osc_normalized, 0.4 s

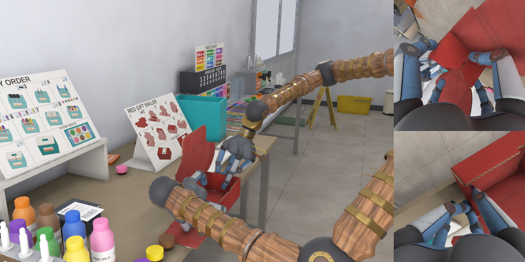R 697 -109 809, 30 24 -92, 88 30 37, 0, tips 0 23 161, 34 2 190, -2 26 187, -32 4 190. L 708 118 813, 6 -84 -54, 0 54 -84, 97, tips 0 44 179, 80 1 181, 0 -73 179, -69 0 179. Base. Camera 265 1083 1377, 40 -87 -29, -91 -42 0

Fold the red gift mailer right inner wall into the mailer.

[-0.045, 0.013, -0.025, 0.061, 0.015, -0.363, 1.00, 0.000, 0.000, 0.000, -0.003, 0.012, 0.000, 0.003, -0.014, -0.006, 0.000, 0.000, 0.000, 0.000, 0.000, 0.000, 0.000, 0.000, 0.000, -0.05, 0.000, 0.000, 0.000, 0.000, 0.000, 0.000, 0.000, 0.000, 0.000, 0.000, 0.000, 0.000, 0.000, 0.000, 0.000]
